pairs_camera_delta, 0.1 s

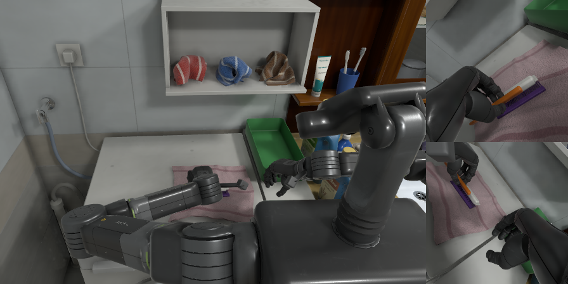R 193 145 1005, -12 73 67, -59 -59 54, 29, tips 15 25 125, 21 69 125, 4 69 125, -12 70 122, -28 71 109. L -27 155 1059, -8 60 80, 13 80 -59, 8, tips 15 -34 125, 21 -57 126, 4 -58 124, -13 -56 122, -28 -54 109. Base. Camera 786, 3 -82 -58

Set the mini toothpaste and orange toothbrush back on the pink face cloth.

R: position x=+0 y=+0 z=+0 grip=+1 thumb thumb_x=+0 thumb_y=+0 thumb_z=+0 index index_x=+0 index_y=+0 index_z=+0 middle middle_x=+0 middle_y=+0 middle_z=+0 ring ring_x=+0 ring_y=+1 ring_z=+0 little little_x=+0 little_y=+0 little_z=+0 | L: position x=+25 y=-2 z=+5 rotation rx=+4.4 ry=-0.7 rz=+0.3 grip=-8 thumb thumb_x=+1 thumb_y=-11 thumb_z=-3 index index_x=+0 index_y=+7 index_z=-2 middle middle_x=+0 middle_y=+1 middle_z=+0 ring ring_x=+1 ring_y=+2 ring_z=-1 little little_x=+0 little_y=+0 little_z=+0 | base forward=+0 left=+0 turn_left=+0.0
